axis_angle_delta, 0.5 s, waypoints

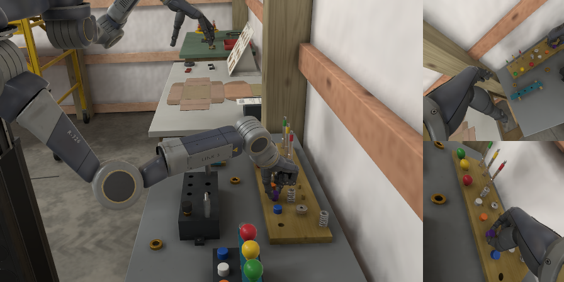R 619 -8 45, 0 0 -100, 70 71 0, 5, tips 15 33 124, 15 62 125, 7 44 67, -9 41 59, -21 40 53. L 403 354 371, 0 0 -100, -100 0 0, 96, tips 15 12 123, 21 -106 124, 4 -106 125, -13 -107 122, -28 -104 102. Base. Camera 482 -848 598, -2 90 -43, 100 1 -4

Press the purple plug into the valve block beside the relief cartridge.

right position: -8.2 -2.2 4.7; gripper: 0.0; thumb: 0.3 2.6 -1.1; index: 0.5 -2.5 -1.0; middle: 0.0 0.1 -0.4; ring: -0.1 0.2 -0.3; little: 0.0 0.2 -0.3
left position: -0.1 0.0 0.0; rotation: 0.58 -0.82 0.00 0.1
base: 0.0 0.0 0.0
